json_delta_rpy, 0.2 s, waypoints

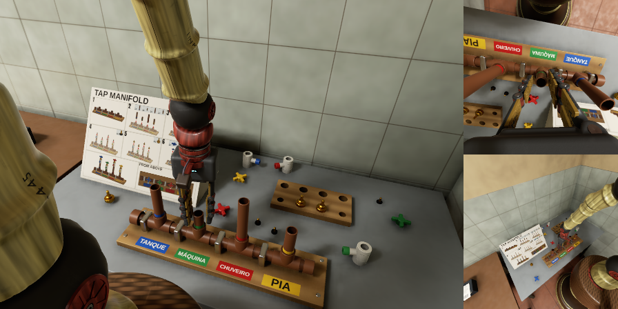R 388 -116 118, -1 0 -100, 16 99 0, 37. Base. Camera -118 -166 638, 82 -4 -57, -4 -100 2

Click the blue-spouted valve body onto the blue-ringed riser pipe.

{"arm": {"position": {"x": 1.0, "y": -0.1, "z": 18.3}}, "base": {"forward": 0.1, "left": -0.2, "turn_left": 0.0}}
